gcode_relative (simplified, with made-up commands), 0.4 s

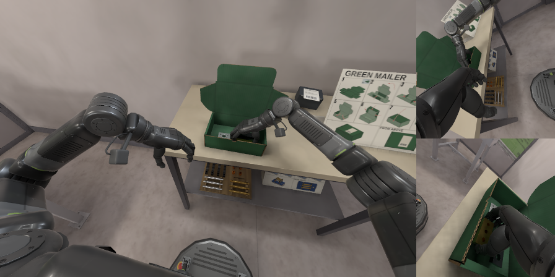R 537 -36 898, 0 1 -100, 0 100 1, 68, tips 15 7 124, 21 90 126, 4 90 126, -13 83 122, -28 86 110. L 316 178 1006, -1 -1 -100, -52 86 -1, 69, tips 15 -5 124, 21 -88 125, 4 -89 126, -12 -89 122, -27 -91 109. Base. Head 13 45. Camera 91 20 1384, 66 16 -73, 23 -97 -1

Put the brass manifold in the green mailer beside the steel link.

T1 G91 G1 X-0.2 Y0.0 Z3.7 A0.0 B0.0 C0.0 S78.9
T1 M100 (thumb) 0.0 -13.4 0.0
T1 M100 (index) 0.3 11.2 -0.1
T1 M100 (middle) 0.1 9.8 -0.1
T1 M100 (ring) -0.2 8.2 -0.1
T1 M100 (little) -0.7 5.4 -1.1
T2 G91 G1 X0.0 Y0.0 Z0.0 A0.0 B0.0 C0.0 S68.5
